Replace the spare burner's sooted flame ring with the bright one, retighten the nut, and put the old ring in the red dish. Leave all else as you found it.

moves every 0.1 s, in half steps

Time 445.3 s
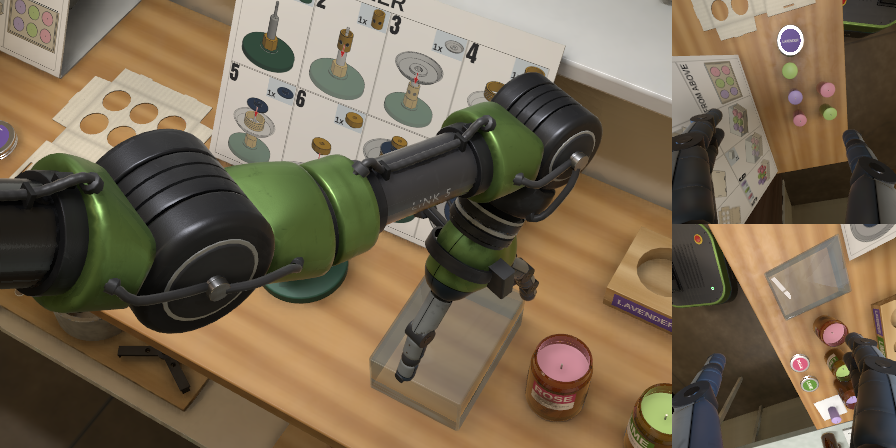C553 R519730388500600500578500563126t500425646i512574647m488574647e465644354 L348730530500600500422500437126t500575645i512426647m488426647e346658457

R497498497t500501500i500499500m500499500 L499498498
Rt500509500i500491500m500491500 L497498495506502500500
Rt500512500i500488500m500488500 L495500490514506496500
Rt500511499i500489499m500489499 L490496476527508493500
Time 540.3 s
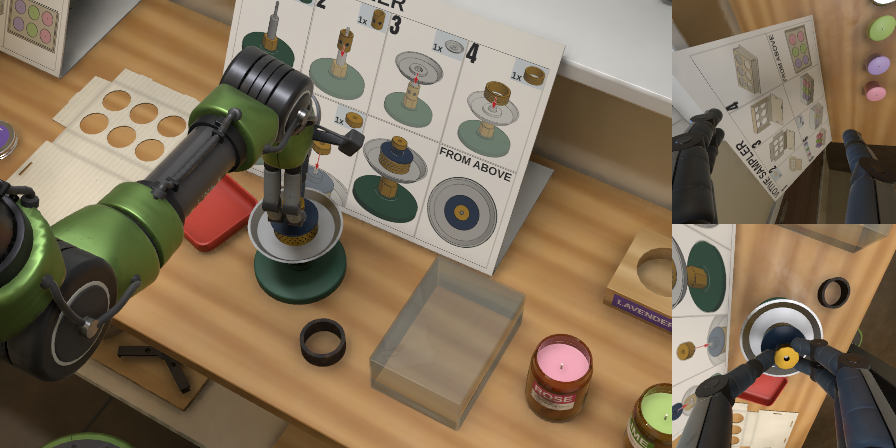C553 R475757448498599490479489403016t500483644i512516645m488516646e432677364 L363719549509589544420533449126t500575645i512426647m488426647e358677449

R497500497500418500500t500498500i500502500m500502500
R497500497500384500500t500498500i500503500m500503500
R495500496500364500500t500497500i500504500m500504500
R495498496502354501500t500494500i500506500m500507500
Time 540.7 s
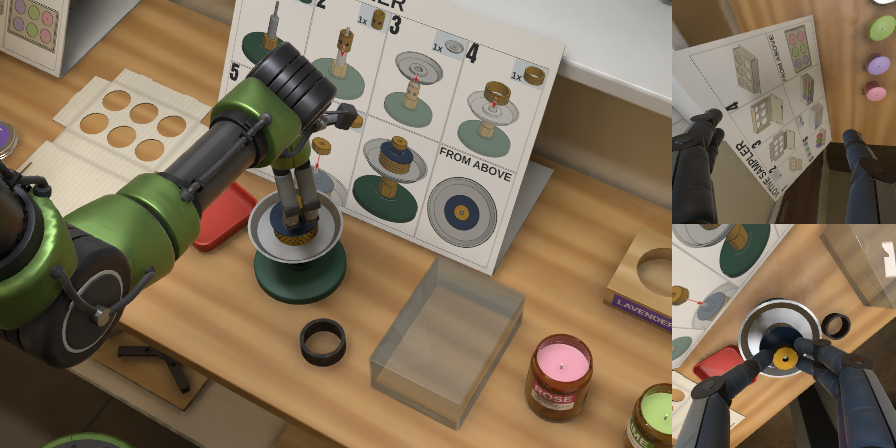C553 R475758448505599489542488410024t500479644i512520645m488520646e434677367 L363719549509589544420533449126t500575645i512426647m488426647e358677449

R495498496501348502500t500493501i500505501m500506501
R497496497501346502500t500495501i500504501
R499496498499346502500t500498501
R499496496499348502500
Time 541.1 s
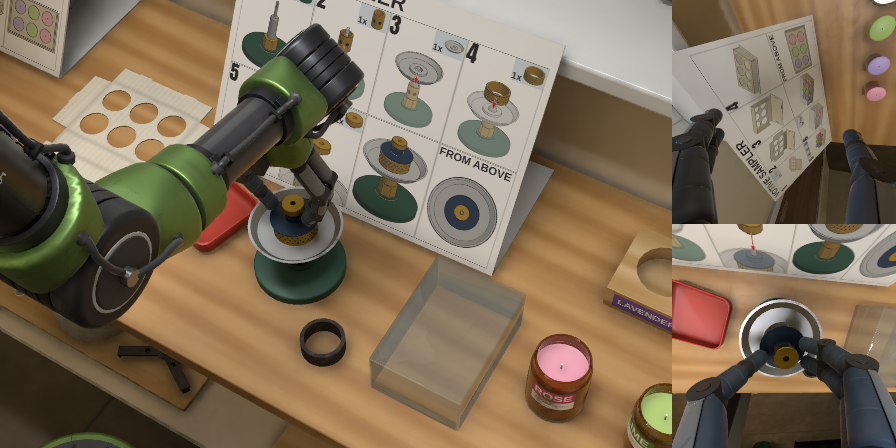C553 R474757448511599498596489475034t500473645i512525646m488525647e440674374 L363719549509589544420533449126t500575645i512426647m488426647e358677449

R499498496499348502500i500501500
R498498493498348501500
R500498494498348499500
R500498494498348499500
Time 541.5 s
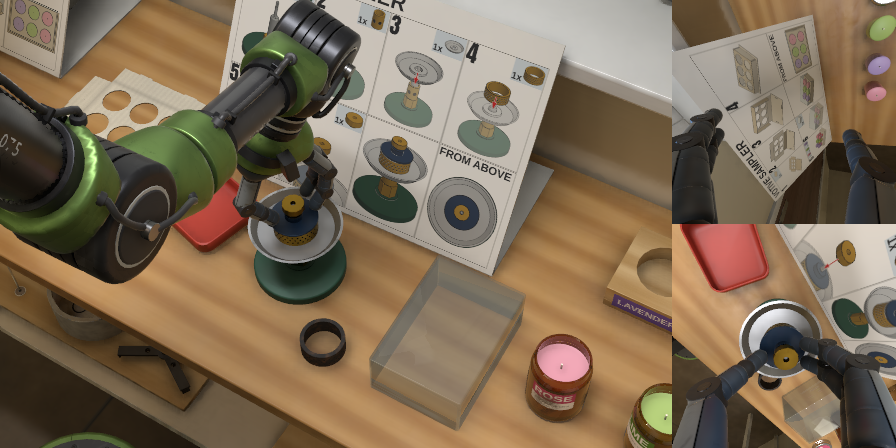C553 R474757447509599507581489558035t500473645i512525646m488525647e443672382 L363719549509589544420533449126t500575645i512426647m488426647e358677449

R502498494498348499500
R502498494498348499500
R504498495498348499500
R505498497498348499500
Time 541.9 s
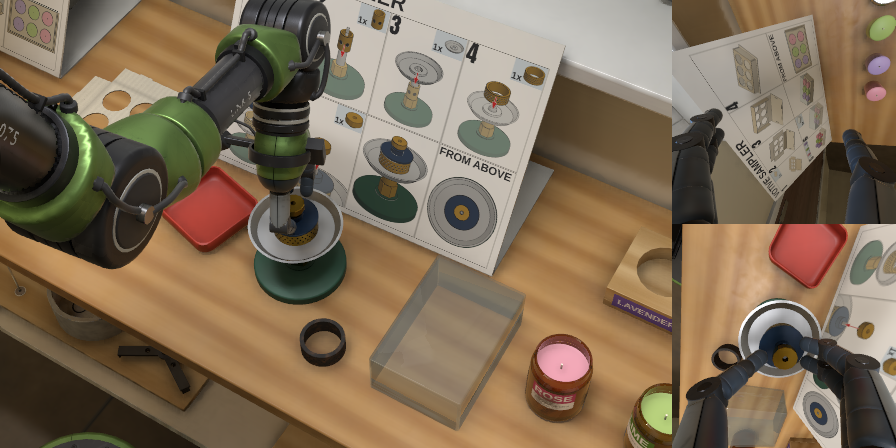C553 R475757447500599512508488599035t500473645i512525646m488525647e441671385 L363719549509589544420533449126t500575645i512426647m488426647e358677449

R503498497498348499500
R503498497499348498500
R502498499501348498500
R502498499501348498500
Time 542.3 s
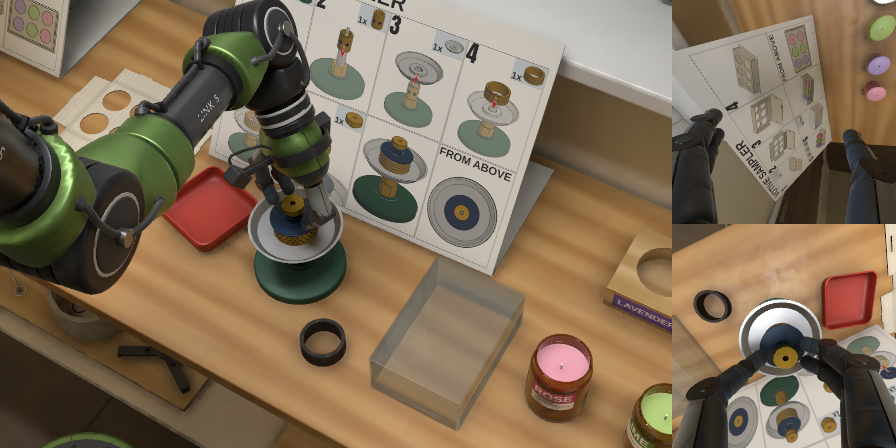C553 R475757447492599508429489569035t500473645i512525646m488525647e437673380 L363719549509589544420533449126t500575645i512426647m488426647e358677449

R502498501501348498500
R502498501501348498500
R499498502502348499500m500499500
R499500502502352499500t500505500i500496500m500495500
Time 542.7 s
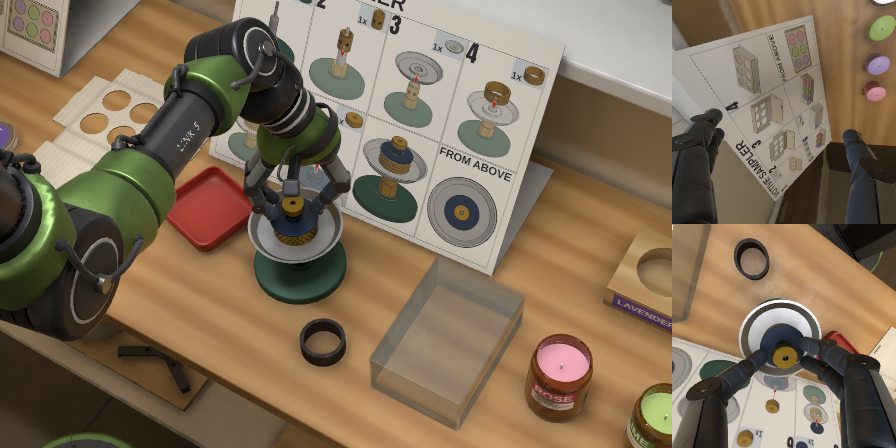C553 R475757448489599498401488490034t500473645i512525646m488525647e433676371 L363719549509589544420533449126t500575645i512426647m488426647e358677449

R499500502504358499500
R499498502504380499500t500505500i500496500m500495500
R500496500504424499500t500505500i500496500m500495500
R501498498502482499500t500504500i500496500
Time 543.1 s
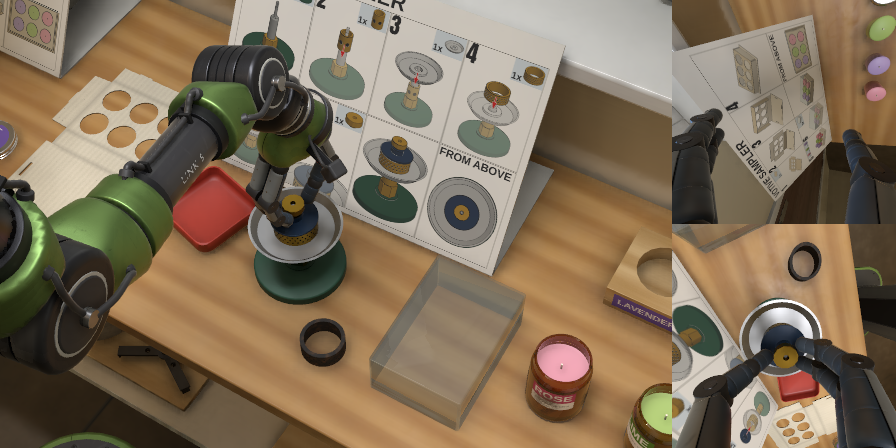C553 R475757448492599492426489434022t500480645i512520646m488518647e431677365 L363719549509589544420533449126t500575645i512426647m488426647e358677449

R501500496502546501500t500503500i500496500
R501502496502594501500t500506498i500496499m500495498
R499502496500626500500t500511495i500493497m500491496
R500502494501642498500t500512495i500493497
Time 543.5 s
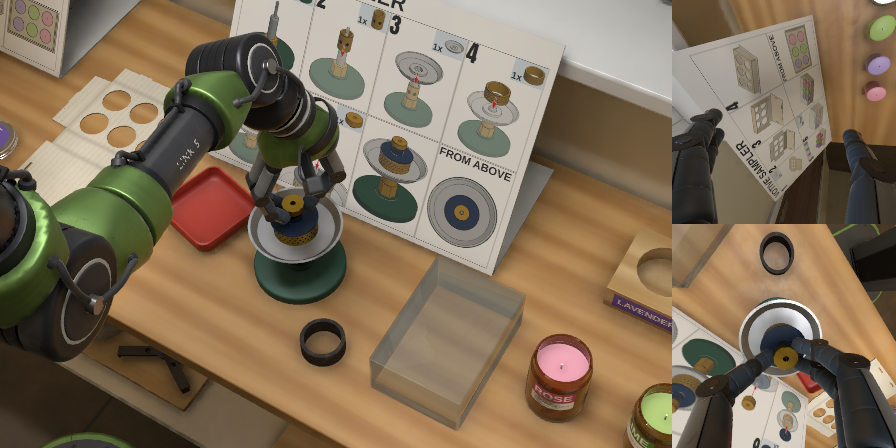C553 R475757448489599498403489478017t500482645i512517645m488516646e432677367 L363719549509589544420533449126t500575645i512426647m488426647e358677449

R500500494499650498500t500512495i500492497m500491497
R498498493498654499500t500517493i500489496m500488496
R497498495498654499500t500520491i500486495m500485494
R495498494498654499500t500523489i500484494m500482493
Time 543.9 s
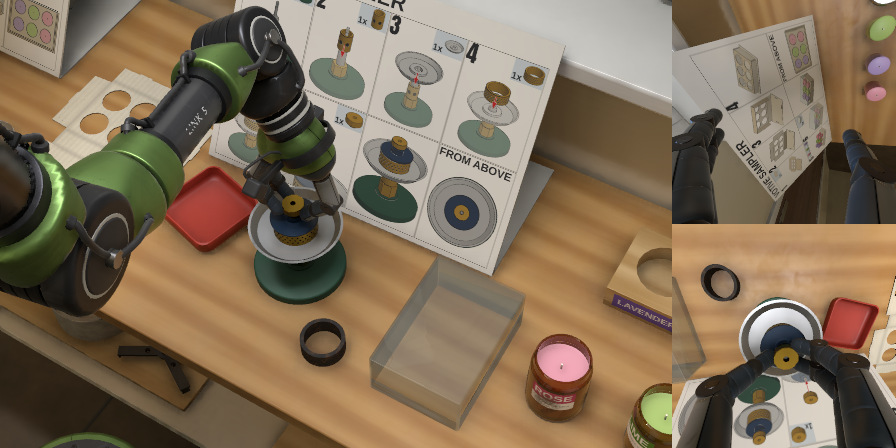C553 R475758447492599507421489560015t500483644i512516645m488515645e435675376 L363719549509589544420533449126t500575645i512426647m488426647e358677449

R495498494498652501500t500525487i500482493m500481492
R495498496499652502500
R495498496499652502500t500524488
R494498498499654502500
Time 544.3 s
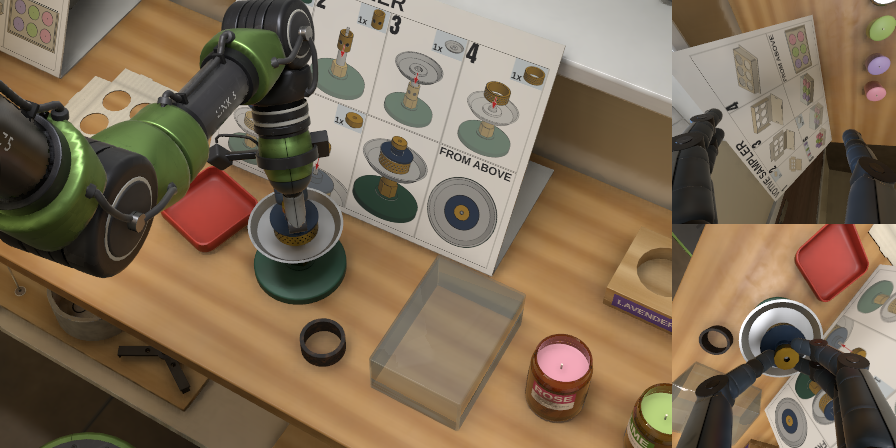C553 R475758447501599512496488599014t500484644i512516645m488515645e439672383 L363719549509589544420533449126t500575645i512426647m488426647e358677449

R494498500499654504500
R496498501499654504500
R495498503499652504500
R497498503501652502500
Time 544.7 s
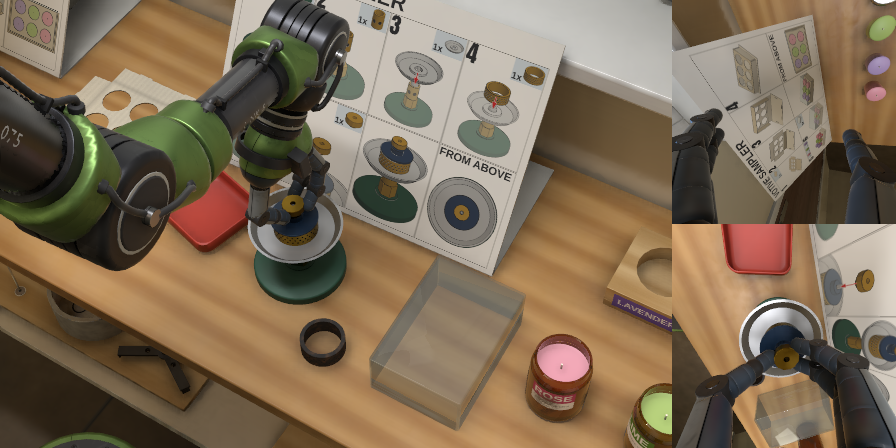C553 R474758447509599507574489567014t500484644i512516645m488515645e443671384 L363719549509589544420533449126t500575645i512426647m488426647e358677449

R497498503501652502500
R497498503501654502500
R499498504501654502500
R501498502502654501500
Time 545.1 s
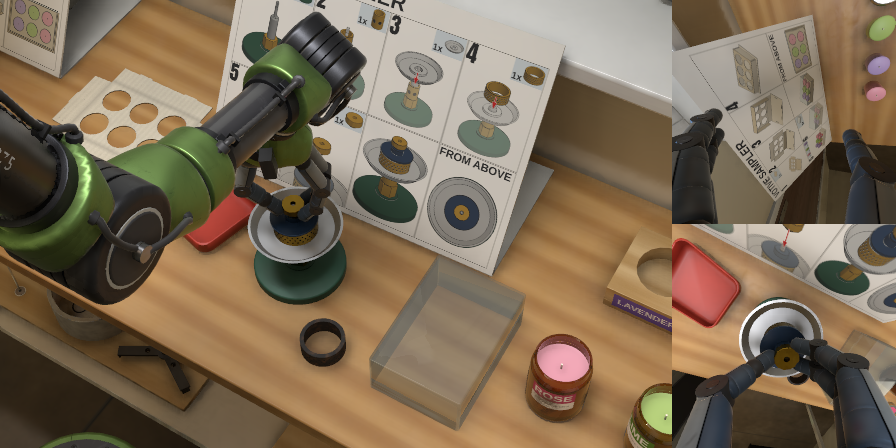C553 R474758448511599497598489486014t500484644i512516645m488515645e442673378 L363719549509589544420533449126t500575645i512426647m488426647e358677449

R501498502504652501500
R502498501504652501500
R502498501502652501500
R504498501502652499500
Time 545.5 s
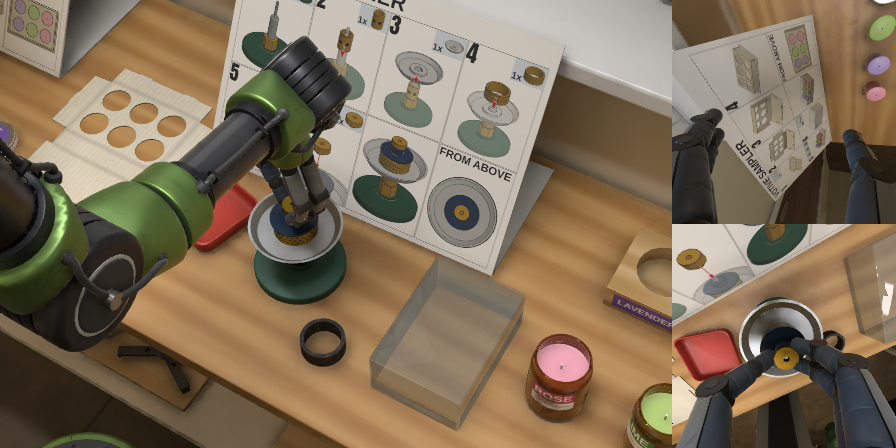C553 R475758448505599490552489415014t500484644i512516645m488515645e437676370 L363719549509589544420533449126t500575645i512426647m488426647e358677449

R502498499502644499500
R502498499502636499500
R502498499502604499500
R501498498502562499500
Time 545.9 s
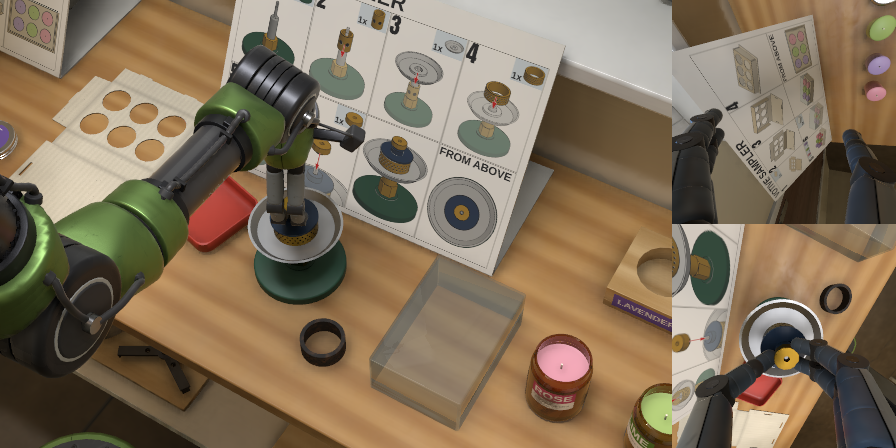C553 R475758448497599489482489402014t500484644i512516645m488515645e433677365 L363719549509589544420533449126t500575645i512426647m488426647e358677449

hold
Rt500523489
hold
hold
Rt500516493i500488495m500487495
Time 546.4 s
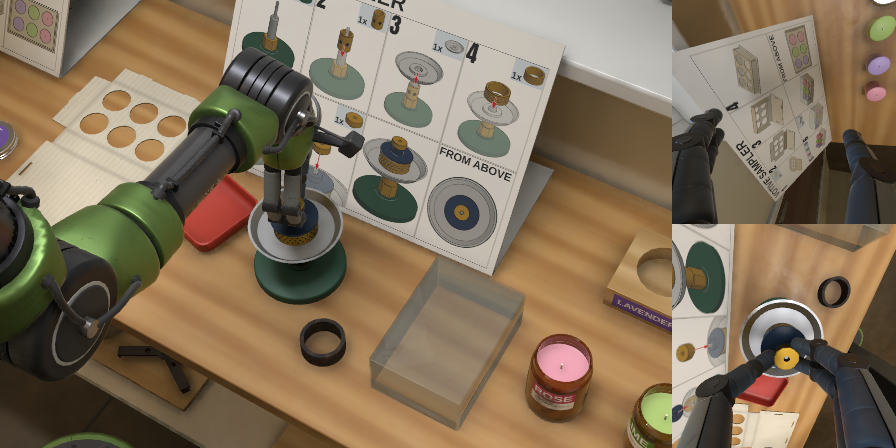C553 R475758448497599490476490403014t500484644i512516645m488515645e432677364 L363719549509589544420533449126t500575645i512426647m488426647e358677449

R499498498500490500500t500505498i500496499m500496499
R499498498500456500500t500499500i500501500m500501500
R497498497500416500500t500498500i500502500m500502500
R497498497500382500500t500497500i500503500m500503500
